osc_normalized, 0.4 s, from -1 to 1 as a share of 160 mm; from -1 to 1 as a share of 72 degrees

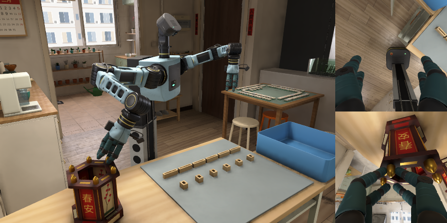R 114 -720 203, -47 -33 -82, 59 -81 0, 14, tips 19 -15 131, 19 15 131, -19 11 130, -19 -9 129. L 430 129 291, 0 0 -100, 0 -100 0, 112, tips 19 66 131, 19 -66 131, -19 -66 131, -19 66 131. Base. Camera 606 -1351 620, -35 88 -32, 93 37 -1

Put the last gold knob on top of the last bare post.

[0.000, 0.000, 0.003, 0.000, 0.000, 0.000, 0.52, 0.000, -0.040, 0.002, 0.000, 0.047, 0.004, 0.000, 0.051, 0.004, 0.000, -0.059, 0.003, 0.000, 0.000, 0.000, 0.000, 0.000, 0.000, -1.00, 0.000, 0.000, 0.000, 0.000, 0.000, 0.000, 0.000, 0.000, 0.000, 0.000, 0.000, 0.000, 0.000, 0.000, 0.000]
